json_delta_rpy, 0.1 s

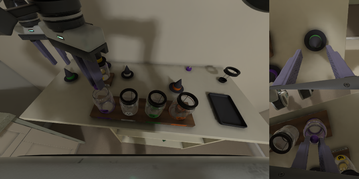R 343 124 1085, 0 0 -100, 49 87 0, 21. L 546 384 1028, 0 0 -100, -2 100 0, 59. Base. Head 0 52. Camera 145 0 1308, 61 0 -79, 0 -100 0

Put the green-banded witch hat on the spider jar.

{"right": {"position": {"x": 0.3, "y": 0.1, "z": -2.5}, "rotation": {"roll": -0.5, "pitch": -0.8, "yaw": 0.0}, "grip": 0.15}, "left": {"position": {"x": -0.5, "y": 1.0, "z": -4.0}}}
